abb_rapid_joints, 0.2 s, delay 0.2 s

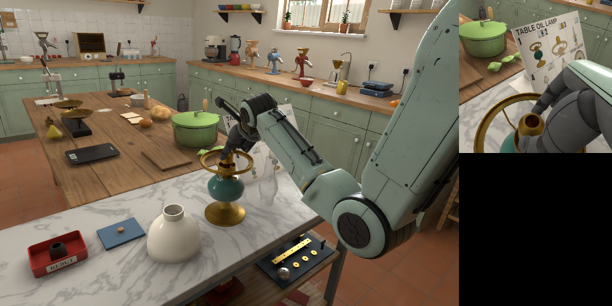R joints 3 4 110 -18 -71 67, 649 -63 241, 44 25 -86, 49 -87 -1, 21, tips 20 28 149, 20 82 150, 8 54 76, -13 51 67. Torso joints 795. Camera -26 415 614, 74 -53 -41, -56 -82 4
MoveAbsJ [3.1,4.2,109.6,-17.8,-71.1,67.2], vmax, fine, tool0;
g_MoveTo 20.7;
Set_thumb [19.7,28.3,148.6];
Set_index [19.9,82.0,150.1];
Set_middle [8.4,54.1,75.8];
Set_ring [-13.4,51.3,67.4];
Set_torso [795.1];

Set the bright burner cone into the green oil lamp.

MoveAbsJ [3.1,3.3,107.0,-18.3,-67.8,68.5], vmax, fine, tool0;
g_MoveTo 5.5;
Set_thumb [20.4,38.4,146.7];
Set_index [21.0,72.8,148.0];
Set_middle [8.4,53.3,76.5];
Set_ring [-13.4,50.5,67.9];
